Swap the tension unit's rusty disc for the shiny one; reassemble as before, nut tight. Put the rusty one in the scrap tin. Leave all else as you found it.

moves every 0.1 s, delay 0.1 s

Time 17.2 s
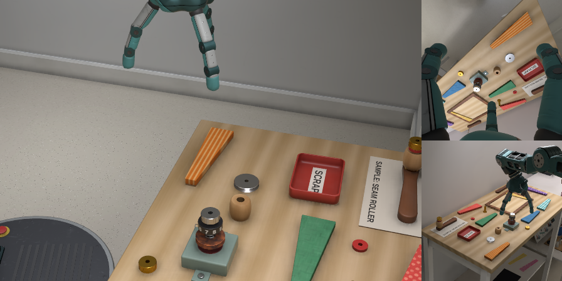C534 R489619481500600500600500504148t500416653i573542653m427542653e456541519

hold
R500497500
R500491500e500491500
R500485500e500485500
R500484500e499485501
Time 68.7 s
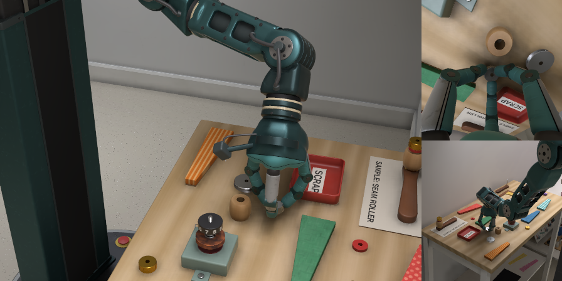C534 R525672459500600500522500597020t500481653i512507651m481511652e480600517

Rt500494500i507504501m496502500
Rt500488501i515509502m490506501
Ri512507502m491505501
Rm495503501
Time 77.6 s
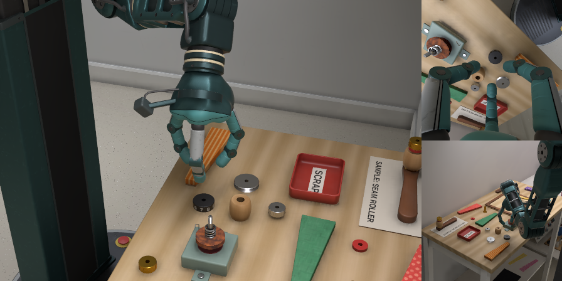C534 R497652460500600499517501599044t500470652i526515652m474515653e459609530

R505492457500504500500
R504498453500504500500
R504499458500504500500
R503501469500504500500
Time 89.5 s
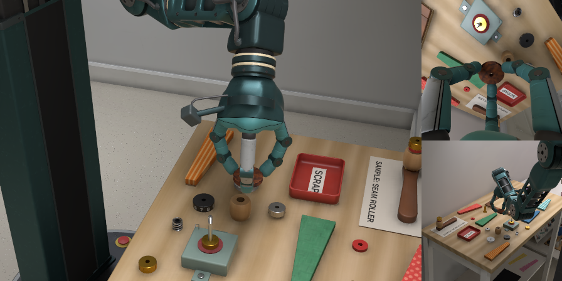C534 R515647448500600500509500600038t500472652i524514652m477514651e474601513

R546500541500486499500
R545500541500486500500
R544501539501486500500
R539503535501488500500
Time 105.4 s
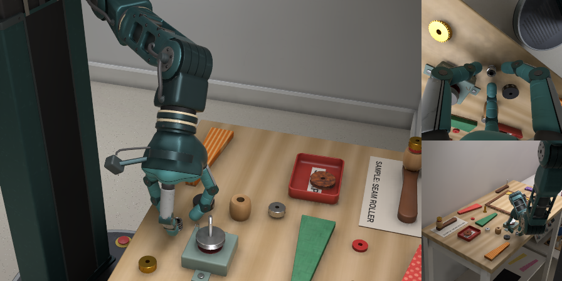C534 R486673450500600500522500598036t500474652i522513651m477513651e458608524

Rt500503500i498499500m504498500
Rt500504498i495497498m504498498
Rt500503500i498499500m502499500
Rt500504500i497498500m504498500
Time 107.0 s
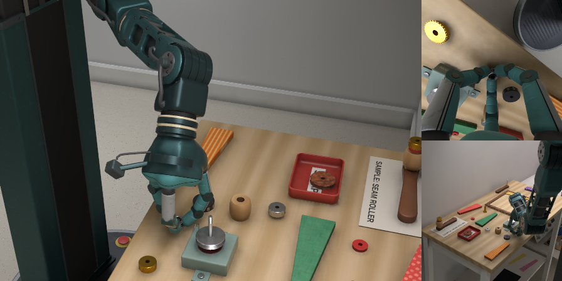C534 R486674450500600500522500598011t500488652i513507652m487507652e458608524

R500476501
R500462500
R500454499
R504455495
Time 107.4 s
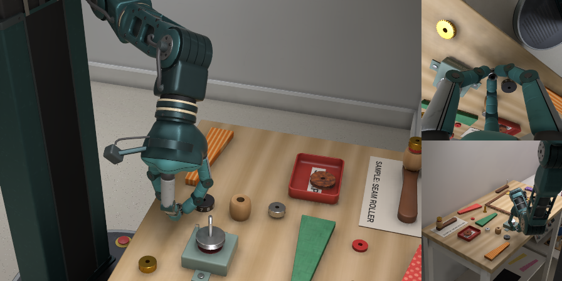C534 R486665450500600500522500598011t500488652i513507652m487507652e458609525

R508462490501501500500
R516473480
R521484472500502500500
R522493471500502501500
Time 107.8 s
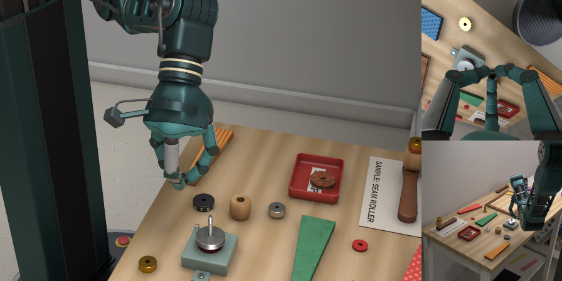C534 R489649446501600500523500597011t500488652i513507652m487507652e462606519

R519498475500502500500
R515502482500501500500
R510504488500501500500
R506508493
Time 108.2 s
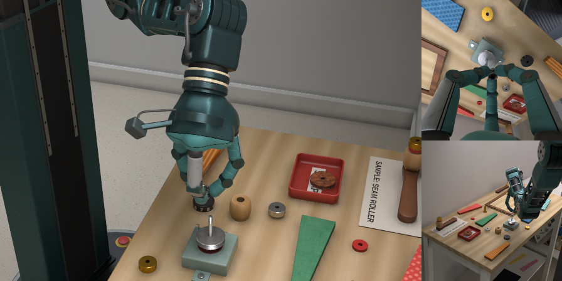C534 R497648435500600500525500597011t500488652i513507652m487507652e469601508

R503510496
R501508499
hold
hold
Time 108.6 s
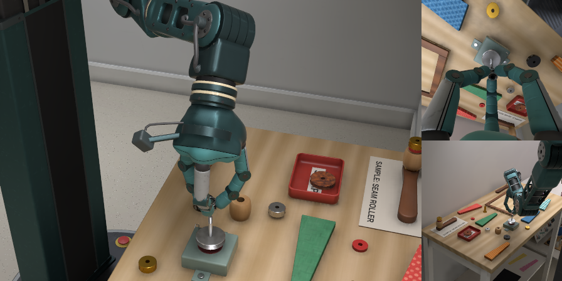C534 R499651433500600500526500597011t500488652i513507652m487507652e470599506

hold
R500503499
R500505498
R500506498
R500505499
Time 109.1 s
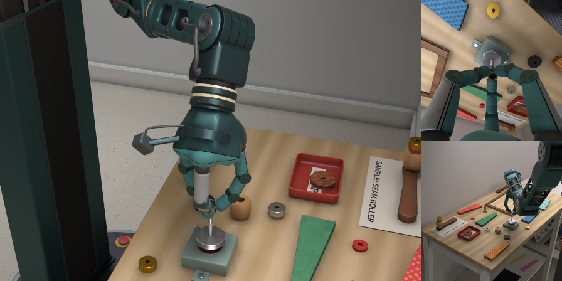C534 R499652433500600500526500597011t500488652i513507652m487507652e470599506

R500504500
R500503501
R500503501
R500503500
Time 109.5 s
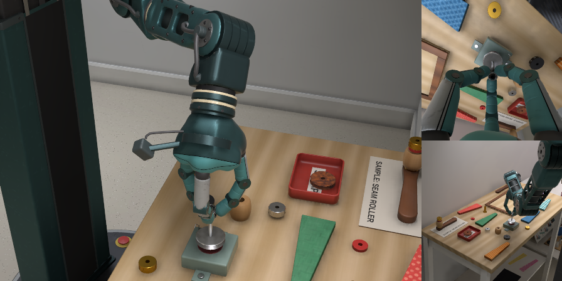C534 R499654433500600500526500597011t500488652i513507652m487507652e470599506

R500502500
R500501500499501500500
hold
hold
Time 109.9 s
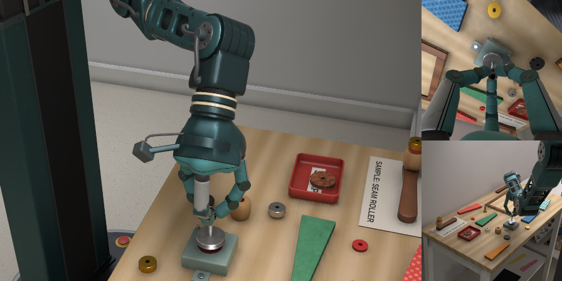C534 R499655433500600500526500597011t500488652i513507652m487507652e470599506

R500508500
R500516500
R500520500
R500518499
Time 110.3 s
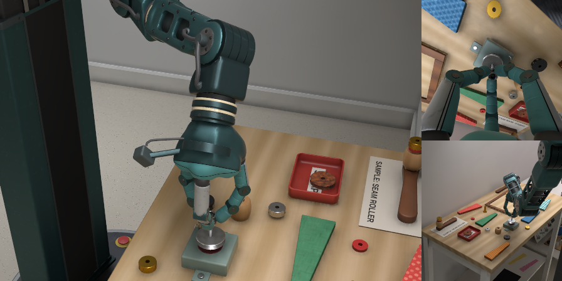C534 R499658433500600500526500596011t500488652i513507652m487507652e470599507

R500512500
hold
hold
hold
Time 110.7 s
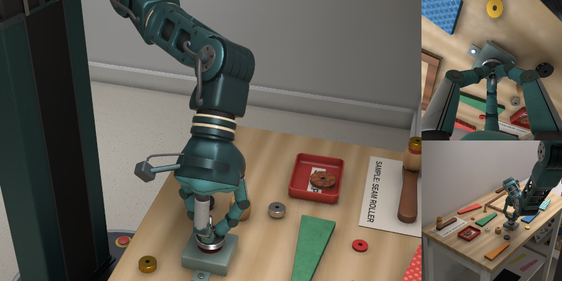C534 R499663433500600499526501596011t500488652i513507652m487507652e470599506

Rt500506497i492496496m507496496
Rt500502499i497499499m503499499
Rt500499500i501500500m499500500
Rt500499500i501501500m499501500
Rt500498500i501501500m498501500
Rt500498500i502501500m498501500
Rt500493500i505503500m495503500
Rt500488500i510506500m490506500
Rt500485500i512507500m488507500
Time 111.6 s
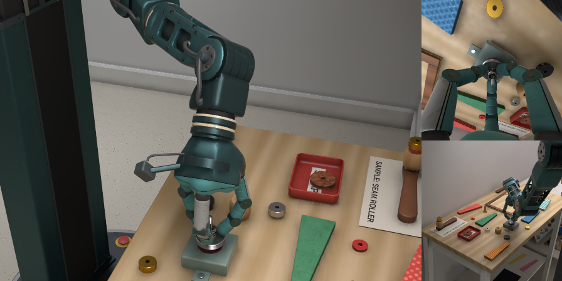C534 R499663433500600499526501596022t500482652i517510652m483510652e470599506

Ri509505500m492505500
hold
hold
hold
hold
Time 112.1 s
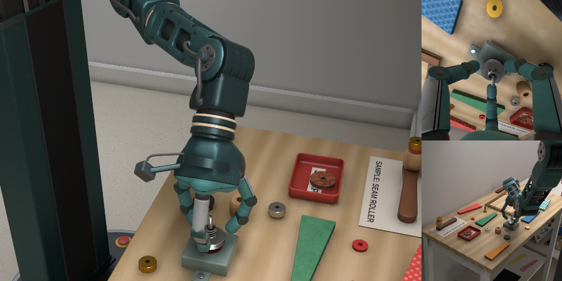C534 R499663433500600499526501596046t500469652i527516652m473516652e470599506

R500497500
R500486500
R500476500
R500472501
R499475502
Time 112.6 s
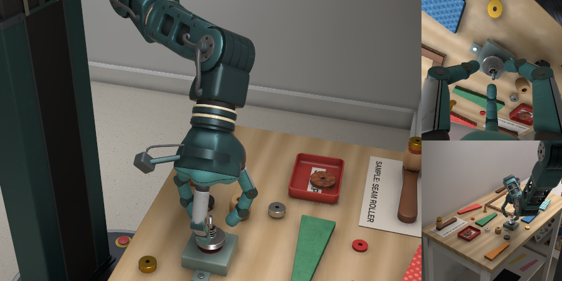C534 R499658433500600499526501596046t500469652i527516652m473516652e470599507

R499481505501499500500
R499487510
R499493516500498500500
R499497523500498500500
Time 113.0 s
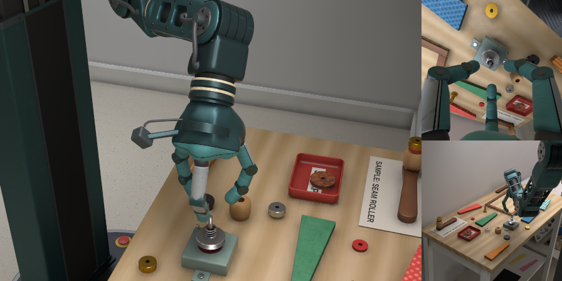C534 R499650435500600500526500597046t500469652i527516652m473516652e469600508

R497500537500496500500
R496501547500495500500
R496505551500495500500
R497512546501496500500
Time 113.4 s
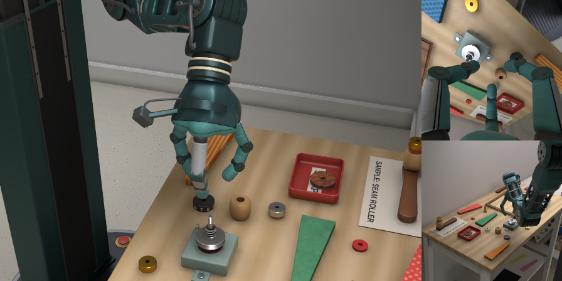C534 R498649448500600499521501598046t500469652i527516652m473516652e465606519

R498525533501497500500
R498536520501498500500
R499538509
R500531503
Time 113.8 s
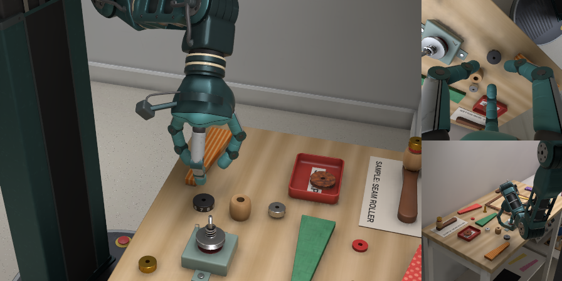C534 R497658463500600500516500599046t500469652i527516652m473516652e458610531

R500518500
hold
hold
hold
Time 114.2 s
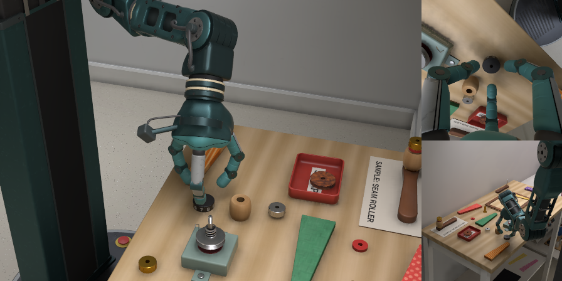C534 R497667464500600500516500599046t500469652i528516652m473516652e457610532

hold
R501508499
R501516500
R500520500
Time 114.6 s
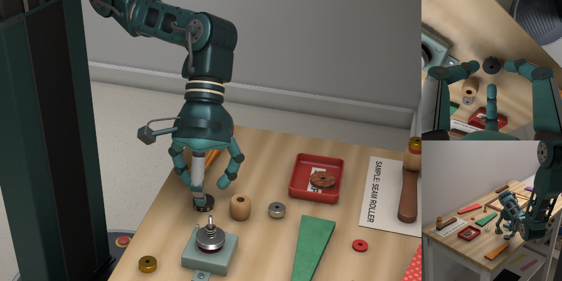C534 R497669464500600500516500599046t500469652i528516652m473516652e457610532

R500518500
R500511500
hold
hold
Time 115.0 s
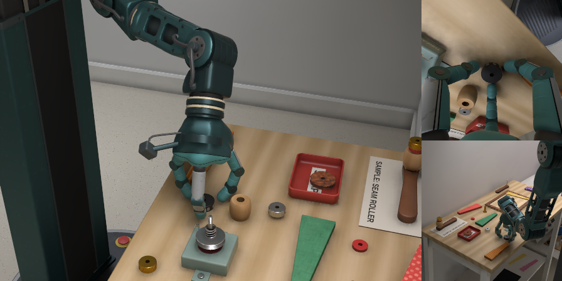C534 R497674464500600500516500599046t500469652i527516652m473516652e458610532

Rt500502501i499499501m501499501
Rt500504501i497498501m503498501
Rt500505500
Rt500506500i495497500m505497500
R500502500t500506500i495497500m505497500
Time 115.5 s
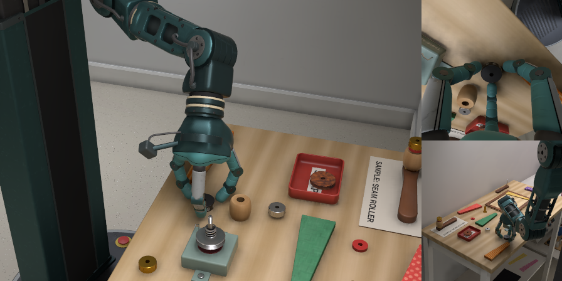C534 R497674464500600500516500599042t500472653i526515653m475515653e458610532

Rt500506500i495497500m505497500
Rt500506500i495497500m505497500
Rt500502499i499499499m501499499
Rt500504498i494497497m506496497
Rt500508496i489494495m511494495
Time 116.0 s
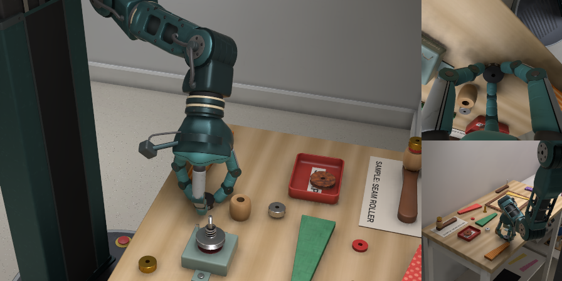C534 R497674464500600500516500599031t500478653i522513653m479512653e458610532

R499500500t500511495i487492494m514492494
R499490501t500510496m513493494
R500477500
R501463500
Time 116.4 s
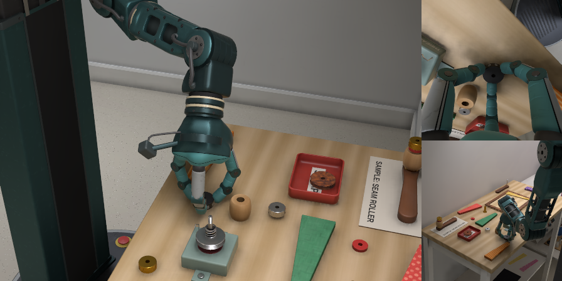C534 R496673464500600500516500599029t500479652i521512652m480511652e457610532

R500454499
R500454494
R501459487500501500500
R502471475500502501500
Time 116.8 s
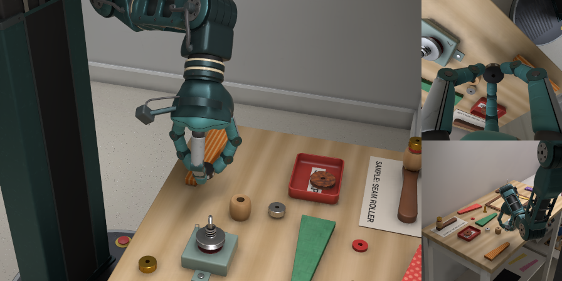C534 R497656463501600499516500599029t500479652i521512652m480511652e458610531

R504482464500503501500
R504492455501504500500
R504497452500505500500
R503499458500505500500
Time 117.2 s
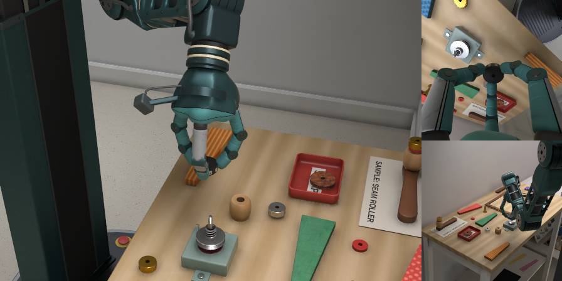C534 R498648450500600500520500598029t500479652i521512652m480511652e465606520

R503500468
R502502478499502500500
R501505485499502500500
R500509492
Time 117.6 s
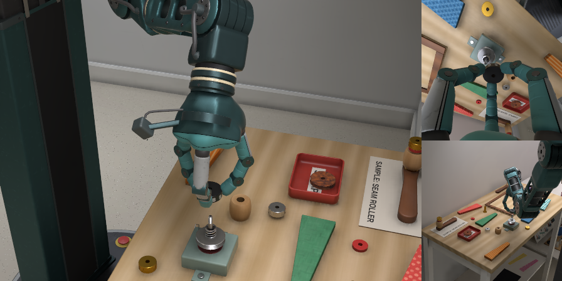C534 R499648435500600500524500597029t500479652i521512652m480511652e470600508

R500511495
R500508498
hold
hold
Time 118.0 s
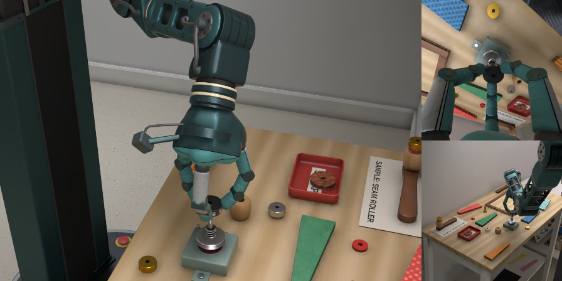C534 R499651433500600500526500597029t500479652i521512652m480511652e470599506

R501500501
R501501501
R501503500
R501505499
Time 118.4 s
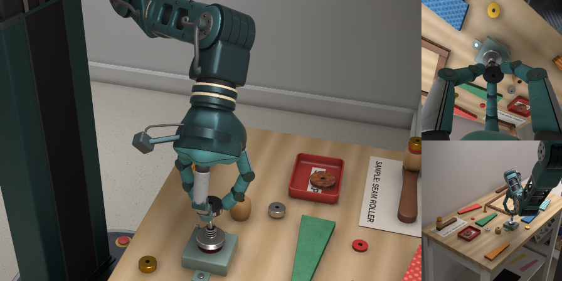C534 R499652433500600500526500597029t500479652i521512652m480511652e470599506

R501505499
R500504499
R500504500
R500504500m513494494
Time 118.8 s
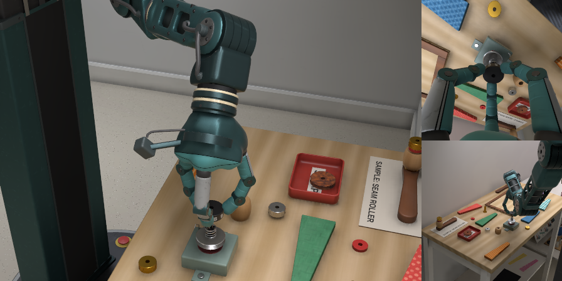C534 R500653433500600500526500597029t500479652i521512652m480511652e470599506

R500504500m513494494
R500503500m513494494
Rm513494494
Rm513494494
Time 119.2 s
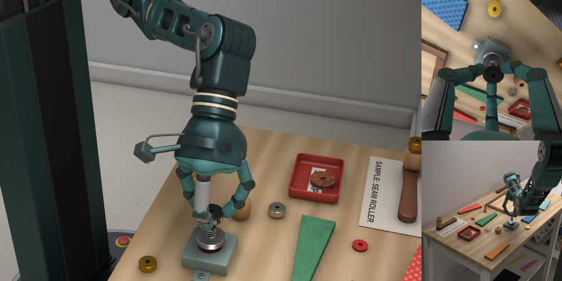C534 R500655432500600500526500597029t500479652i521512652m480511652e470599506

Rm513494494
Rm513494494
R500502500m513494494
R500508500m513494494
R500514500i487493494m513495494
R500511500m513495494
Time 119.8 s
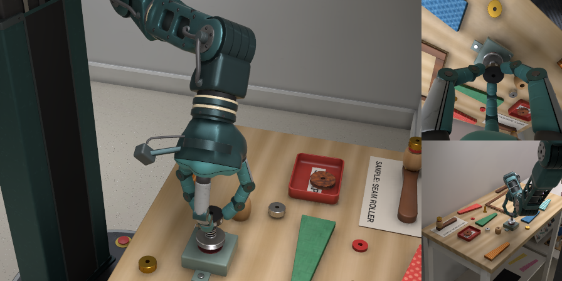C534 R500656433500600500526500597029t500479652i521512652m480511652e470599506

R500507501i487493495m513495495
Ri487493495m512495495
Rm512495495
Rt500507497i490494496m509496496
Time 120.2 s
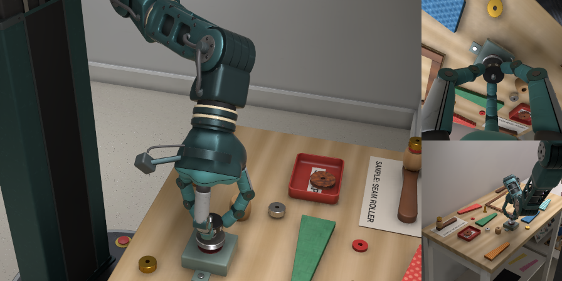C534 R500659432500600500526500597029t500479652i522512652m481511652e470599506

Rt500502499i496498499m503499499
Rt500499500i501500500m499500500
Rt500499500
Rt500498500i502501500m499501500
Rt500498500i502501500m498501500
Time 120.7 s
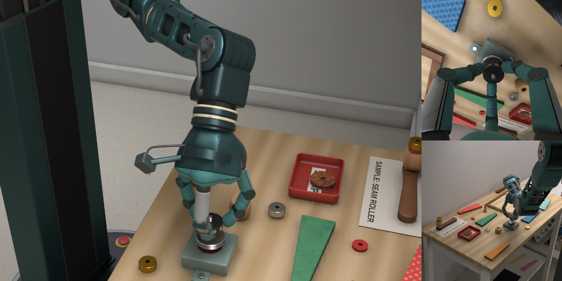C534 R500659433500600500526500597032t500478652i523513652m479512652e470599506

R500500500t500493500i504503500m495503500
Rt500494500
Ri501501500m497502500
hold
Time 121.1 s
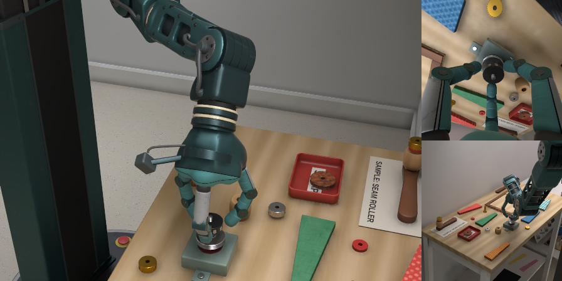C534 R500659433500600500526500597043t500471652i527515652m475515652e470599506

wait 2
R500497500
R500488500
R500479500
R502478501
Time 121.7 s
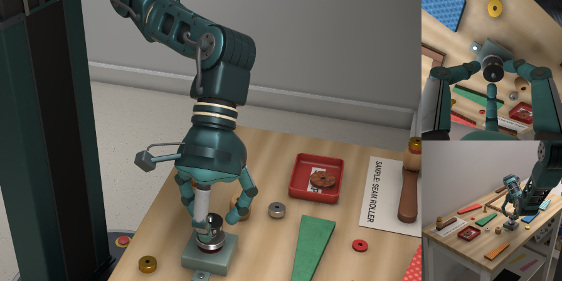C534 R500659433500600500526500597043t500471652i526515652m474515652e470599506

R503482503
R507488506
R510492510
R517496517500499500500
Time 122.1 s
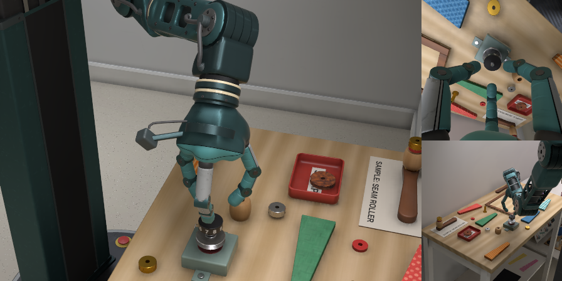C534 R500650433500600500526500597043t500471652i526515652m474515652e471599507

R525499524
R534500533500499500500
R540501539500498500500
R540504539
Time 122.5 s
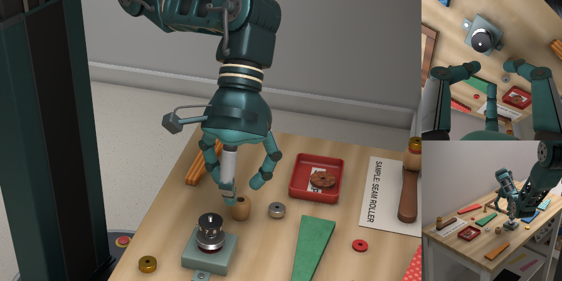C534 R510649443500600500525500597043t500471652i526515652m474515652e474600511

R535510534
R525523524501499500500
R517535515
R508537508
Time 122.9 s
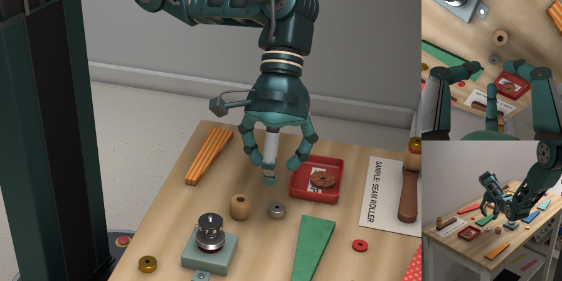C534 R525653457500600499523501597043t500471652i526515652m474515652e479601517

R503530503
R500517500
hold
hold
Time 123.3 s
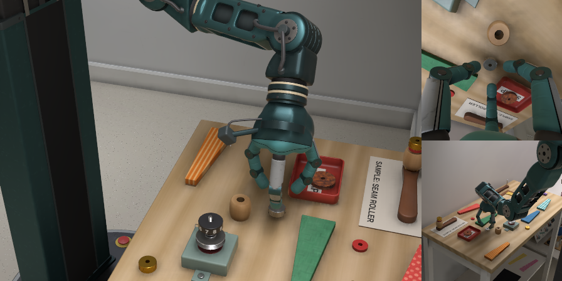C534 R527666459500600500522500597043t500471652i526515652m474515652e480600518

hold
R500508499t500502500i498499500m502499500
R500517499t500503499i497498499m503498499
R500521498t500506498i492496497m507496497
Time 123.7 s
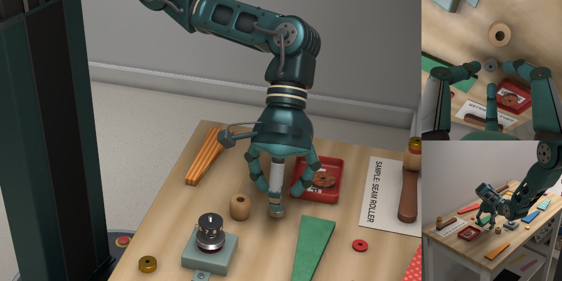C534 R527668459500600500522500597041t500472652i525515652m475514652e480600517

R500518498t500501500i499499500m501500500
R500511499t500503499i496498499m503498499
Rt500498501i503501502m498501502
Rt500498501
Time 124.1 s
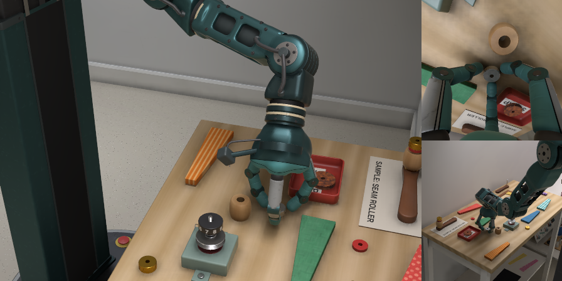C534 R527674458500600500522500597033t500475651i521512651m479512651e482599516

hold
Rt500501500i498499500m501499500
Rt500504500i496497500m504498500
hold
Rt500504500i496498500m504498500
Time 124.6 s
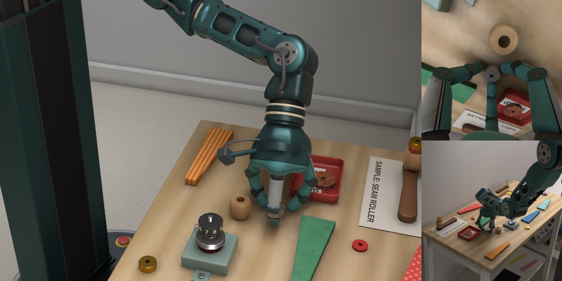C534 R527674458500600500522500597034t500475652i521512652m478512652e481599516

Rt500504500i496497500m504498500
Rt500504500i496497500m504498500
Rt500504500i495497500m504498500
Rt500504498i493496497m506497497
